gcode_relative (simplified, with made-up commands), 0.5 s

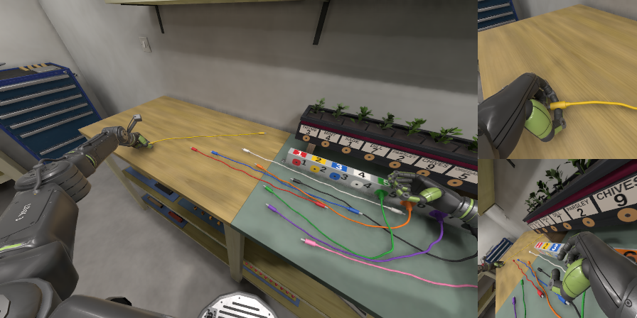R 488 -373 117, -3 98 -21, 100 2 -1, 8, tips 17 30 106, 18 64 107, 6 44 74, -10 40 66, -22 39 60. L 654 585 -1, 40 -34 -85, -58 -81 5, 2, tips 18 -34 106, 18 -57 107, 6 -45 63, -10 -43 56, -22 -42 51. Base. Camera 104 16 504, 72 15 -68, 20 -98 0

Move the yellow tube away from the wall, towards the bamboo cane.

T1 G91 G1 X0.0 Y0.0 Z0.0 A0.0 B0.0 C0.0 S8.7
T2 G91 G1 X0.0 Y0.0 Z0.0 A0.0 B0.0 C0.0 S9.1
T2 M100 (thumb) -1.0 17.6 7.6
T2 M100 (index) -2.7 -14.1 6.2
